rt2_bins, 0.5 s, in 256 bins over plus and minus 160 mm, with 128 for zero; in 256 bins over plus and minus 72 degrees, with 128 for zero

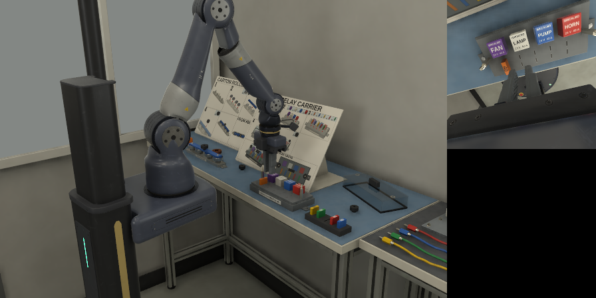R 383 -101 94, 0 1 -100, -13 -99 -1, 15. Base. Camera -637 -1034 636, 63 71 -32, 74 -67 -3

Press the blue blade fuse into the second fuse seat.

0 113 21 132 128 128 128 221 128 128 128
